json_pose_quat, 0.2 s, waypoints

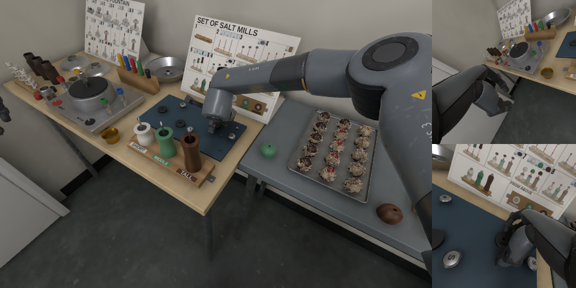R 671 -3 875, 12 22 -97, 85 -53 -2, 19, tips 17 21 108, 26 70 109, 6 44 75, -13 40 67. L 441 452 1105, 1 2 -100, -88 -47 -2, 10, tips 16 -28 123, 25 -65 125, 6 -43 74, -13 -40 67. Base. Head 0 49. Camera 128 0 1393, 66 0 -75, 0 -100 0
{"right": {"position": [0.671, -0.003, 0.875], "rotation": [0.068, -0.868, -0.480, -0.106], "gripper": 0.019, "thumb": [0.017, 0.021, 0.108], "index": [0.026, 0.070, 0.109], "middle": [0.006, 0.044, 0.075], "ring": [-0.013, 0.040, 0.067]}, "left": {"position": [0.441, 0.452, 1.105], "rotation": [0.011, -0.857, 0.515, 0.002], "gripper": 0.010, "thumb": [0.016, -0.028, 0.123], "index": [0.025, -0.065, 0.125], "middle": [0.006, -0.043, 0.074], "ring": [-0.013, -0.040, 0.067]}, "base": [0.000, 0.000, 0.000], "head": [0.000, 0.849]}

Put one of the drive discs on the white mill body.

{"right": {"gripper": 0.020, "index": [0.026, 0.069, 0.108]}, "left": {"position": [0.441, 0.453, 1.105], "thumb": [0.016, -0.028, 0.124], "index": [0.025, -0.066, 0.125], "middle": [0.006, -0.044, 0.074]}}
